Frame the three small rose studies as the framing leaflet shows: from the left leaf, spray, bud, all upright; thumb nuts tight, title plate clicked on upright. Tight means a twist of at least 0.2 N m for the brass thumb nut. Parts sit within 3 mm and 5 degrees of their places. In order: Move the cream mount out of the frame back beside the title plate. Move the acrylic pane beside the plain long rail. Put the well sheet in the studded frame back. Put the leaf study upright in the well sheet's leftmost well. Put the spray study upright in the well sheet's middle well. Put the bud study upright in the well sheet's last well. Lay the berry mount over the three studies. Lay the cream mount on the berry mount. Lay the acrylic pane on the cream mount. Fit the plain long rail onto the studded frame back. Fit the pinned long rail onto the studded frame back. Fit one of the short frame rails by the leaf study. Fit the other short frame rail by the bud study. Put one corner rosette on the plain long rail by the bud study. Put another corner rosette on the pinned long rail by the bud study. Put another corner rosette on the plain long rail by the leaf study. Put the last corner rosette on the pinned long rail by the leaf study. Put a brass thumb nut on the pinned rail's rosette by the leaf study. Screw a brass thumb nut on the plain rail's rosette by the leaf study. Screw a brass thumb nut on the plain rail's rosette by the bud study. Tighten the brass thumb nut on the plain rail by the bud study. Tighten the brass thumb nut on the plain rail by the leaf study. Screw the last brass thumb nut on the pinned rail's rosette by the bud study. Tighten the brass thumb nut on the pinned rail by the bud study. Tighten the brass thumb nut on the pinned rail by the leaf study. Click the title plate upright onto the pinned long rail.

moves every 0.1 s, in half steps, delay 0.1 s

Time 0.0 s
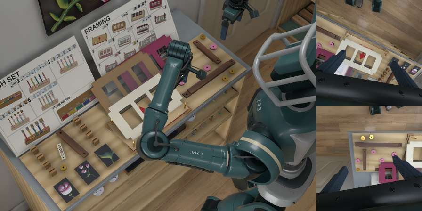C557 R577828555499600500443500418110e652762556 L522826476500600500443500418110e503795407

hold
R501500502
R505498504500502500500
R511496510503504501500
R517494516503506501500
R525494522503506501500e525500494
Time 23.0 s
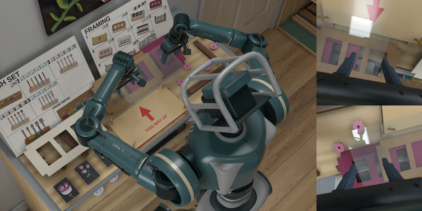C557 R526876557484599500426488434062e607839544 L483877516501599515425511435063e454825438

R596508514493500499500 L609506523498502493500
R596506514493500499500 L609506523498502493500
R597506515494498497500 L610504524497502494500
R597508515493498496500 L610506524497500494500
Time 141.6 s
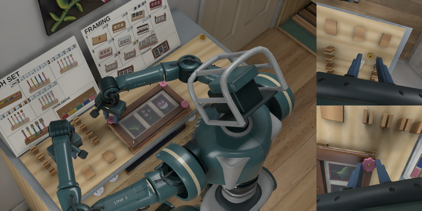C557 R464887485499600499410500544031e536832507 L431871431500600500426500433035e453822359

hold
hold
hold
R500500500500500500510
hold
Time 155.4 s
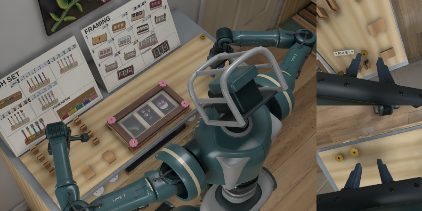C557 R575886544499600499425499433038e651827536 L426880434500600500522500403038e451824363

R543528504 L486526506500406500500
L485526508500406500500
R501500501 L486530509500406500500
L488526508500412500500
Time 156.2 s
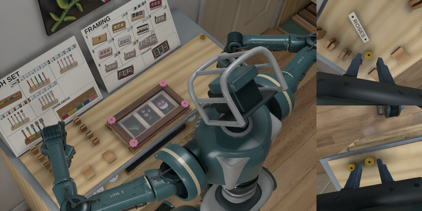C557 R583890546500600499425499433038e656825532 L422889436500600500595500470038e449826367

R500518500 L500516500
R499534501 L499532499
R499532501 L499536499499500501500
R500518500501500501500 L500532497
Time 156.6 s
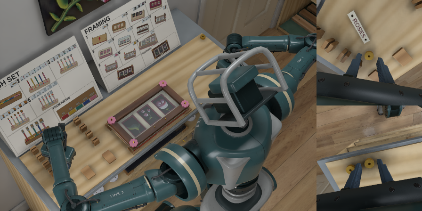C557 R583895546500600499425499433038e655826533 L421893436500600500595500469038e449827367

R500508500 L501524499
L500514500
R500500500
L500502500
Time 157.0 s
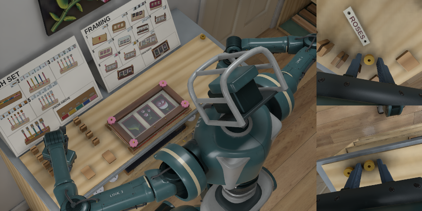C557 R583897546499600500425499433038e655827533 L421898436500600500595500470038e449828367

R500500500500500500474
R500500500
hold
hold
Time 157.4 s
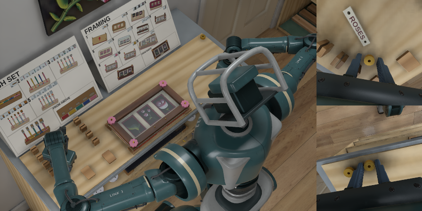C557 R583897546499600500425499433024e655827533 L422898436500600500595500470038e449828367

L500500500500500500473
hold
hold
hold
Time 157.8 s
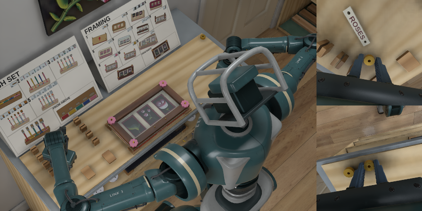C557 R583897546499600500425499433023e655827533 L422898436500600500595500470024e449828367

hold
hold
R500462500
R499424499
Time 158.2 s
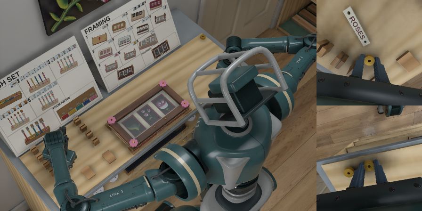C557 R583894546499600500425499433023e656826532 L422898436500600500595500470024e449828367

R487412488
R470424473
R447452454
R429480438e432512549
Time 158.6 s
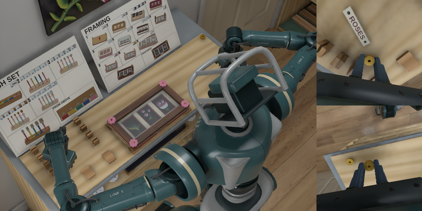C557 R576878540499600500425499433023e652826536 L422898436500600500595500470024e449828367

R420496430
R419500429
R419502429
R417500427
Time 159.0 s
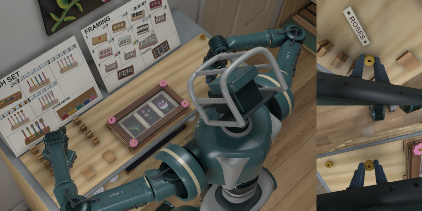C557 R559878525499600500425499433023e631830546 L422898436500600500595500470024e449828367

R419500429
R420502427
R420502427
R419500429
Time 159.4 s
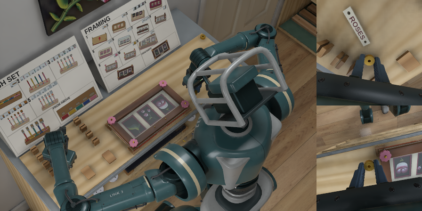C557 R542878509500600499425499433023e604834550 L422898436500600500595500470024e449828367

R419500429e379500485
R419500429
R420500427501500501500
R419500429
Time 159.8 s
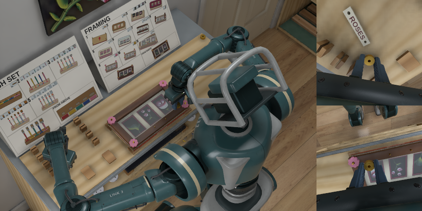C557 R524878494500600499425500433023e578834545 L422898436500600500595500470024e449828367

R419500429
R420500427
R420502427
R419502429
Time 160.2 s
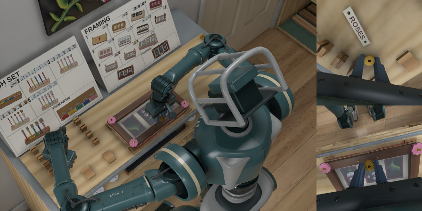C557 R507878478500600500425500434023e557833532 L422898436500600500595500470024e449828367

R417502430
R422504432
R432510441
R445516453
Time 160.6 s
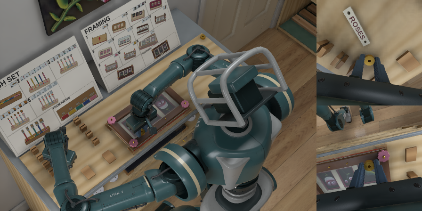C557 R490879463500600500425500434023e542832517 L422898436500600500595500470024e449828367

R469512475
hold
R499500501
R500500503499500501500
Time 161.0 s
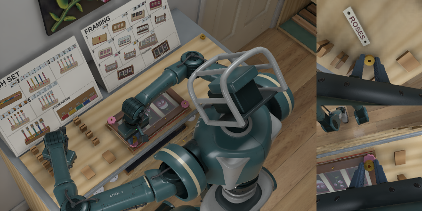C557 R486881460500600499425499433023e539832513 L422898436500600500595500470024e449828367

hold
hold
R499506499
R499512499499500499500
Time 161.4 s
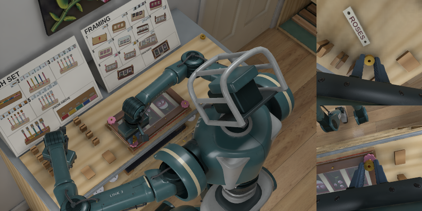C557 R486882460499600499425499433023e540833513 L422898436500600500595500470024e449828367

R499514499
R500512500499500499500
hold
R500504500
